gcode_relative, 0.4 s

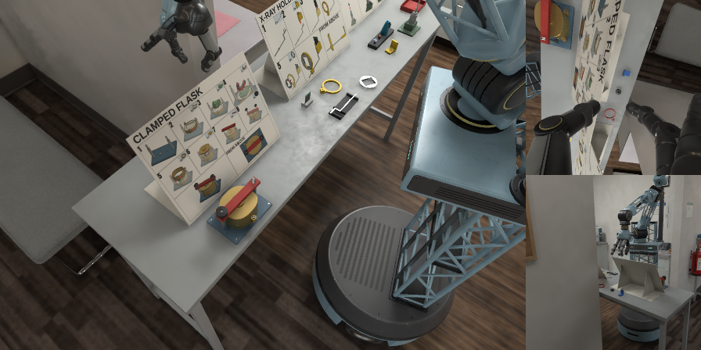R 744 96 320, 4 -3 -100, 99 -10 5, 43, tips 0 -34 175, 30 125 157, 0 32 178, -30 124 157. Base. Camera 303 749 924, 20 -53 -83, -93 -36 0

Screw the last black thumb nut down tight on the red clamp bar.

G91 G1 X33.7 Y-61.9 Z-55.9 A0.8 B0.6 C16.0 S43.5
